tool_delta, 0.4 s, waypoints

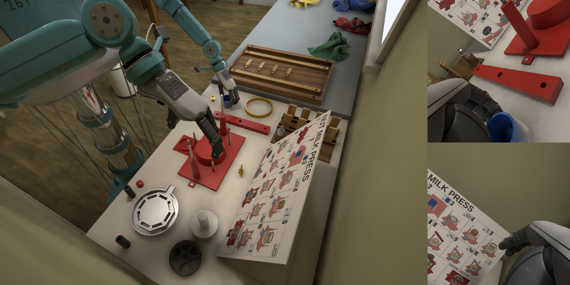R -60 330 284, 0 100 0, 81 0 -59, 96, tips 15 -12 123, 21 106 124, 4 106 125. L 20 670 782, 0 100 0, -65 0 76, 44, tips 15 -18 124, 22 -77 126, 4 -75 125. Base. Camera 1482, -5 78 63, 100 6 0

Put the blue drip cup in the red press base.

L501499497500500501484t500487498i499510498m500506499
